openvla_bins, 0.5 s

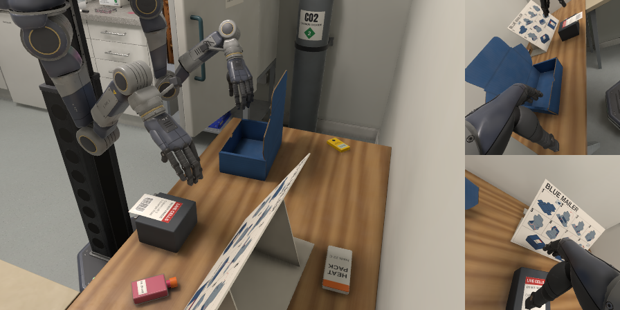R -126 29 902, 2 83 55, 76 34 -55, 96, tips 15 -12 123, 21 106 124, 4 106 125, -12 107 122, -28 103 103. L 11 -198 1319, 1 83 55, -28 -53 80, 96, tips 15 9 124, 21 -102 126, 4 -102 126, -13 -102 122, -28 -101 104. Base. Camera 1507, -1 -83 -56

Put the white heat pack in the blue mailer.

131 129 128 128 127 129 255 128 128 128 128 128 128 128 128 128 128 128 128 128 128 128 131 129 128 128 128 128 255 128 128 128 128 128 128 128 128 128 128 128 128 128 128 128 201 153 160
